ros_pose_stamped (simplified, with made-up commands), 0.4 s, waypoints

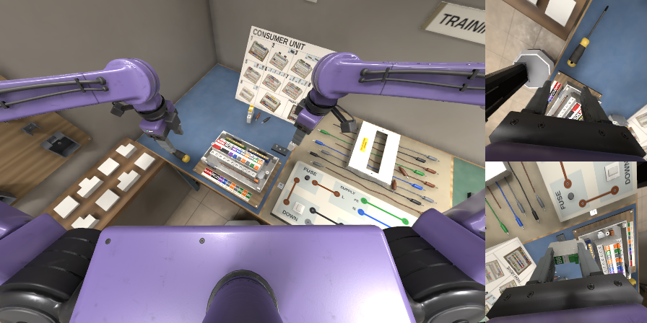R 413 -190 191, 1 -1 -100, -75 66 -1, 44. L 400 215 188, 0 0 -100, 98 -19 0, 57. Base. Head 0 64. Camera 112 0 617, 44 0 -90, -1 -100 0
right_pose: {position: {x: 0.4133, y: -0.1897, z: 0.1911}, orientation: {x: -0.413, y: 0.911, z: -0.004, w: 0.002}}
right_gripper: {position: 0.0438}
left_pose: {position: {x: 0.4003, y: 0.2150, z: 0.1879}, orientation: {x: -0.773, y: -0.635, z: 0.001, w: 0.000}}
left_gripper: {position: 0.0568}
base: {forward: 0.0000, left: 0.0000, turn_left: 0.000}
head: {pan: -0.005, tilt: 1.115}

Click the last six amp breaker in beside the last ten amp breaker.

right_pose: {position: {x: 0.3797, y: -0.1432, z: 0.1901}, orientation: {x: -0.413, y: 0.911, z: -0.002, w: 0.001}}
right_gripper: {position: 0.0338}
left_pose: {position: {x: 0.4007, y: 0.2153, z: 0.1881}, orientation: {x: -0.773, y: -0.635, z: 0.001, w: 0.001}}
